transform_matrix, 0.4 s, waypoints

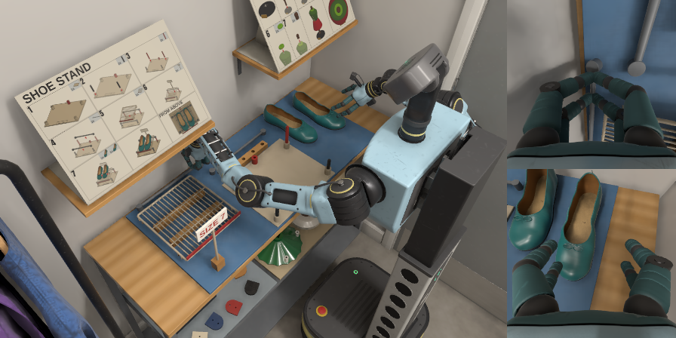R 452 -320 91, 68 18 -71, 26 -97 0, 93, tips 19 -55 131, 19 54 131, -19 54 131, -19 -54 131. L 675 244 52, 27 0 -96, -96 1 -27, 0, tips 19 8 126, 19 -2 126, -19 -4 128, -19 6 129. Base. Camera -241 875 1253, 46 -47 -75, -73 -68 -2
right matrix: 0.683 0.259 0.683 0.452 0.182 -0.966 0.184 -0.320 0.708 -0.002 -0.707 0.091; gripper: 0.093; thumb: 0.019 -0.055 0.131; index: 0.019 0.054 0.131; middle: -0.019 0.054 0.131; ring: -0.019 -0.054 0.131
left matrix: -0.005 -0.964 0.267 0.675 -1.000 0.005 -0.002 0.244 0.000 -0.267 -0.964 0.052; gripper: 0.000; thumb: 0.019 0.008 0.126; index: 0.019 -0.002 0.126; middle: -0.019 -0.004 0.128; ring: -0.019 0.006 0.129
base: 0.000 0.000 0.000

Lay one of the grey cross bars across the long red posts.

right matrix: 0.682 0.259 0.684 0.452 0.182 -0.966 0.184 -0.320 0.708 -0.001 -0.706 0.091; thumb: 0.019 -0.055 0.132; index: 0.019 0.055 0.131; middle: -0.019 0.055 0.131; ring: -0.019 -0.055 0.131
left matrix: -0.006 -0.964 0.267 0.676 -1.000 0.006 -0.001 0.219 -0.001 -0.267 -0.964 0.051; gripper: 0.001; thumb: 0.019 0.012 0.131; index: 0.019 -0.008 0.131; middle: -0.019 -0.004 0.131; ring: -0.019 0.005 0.131
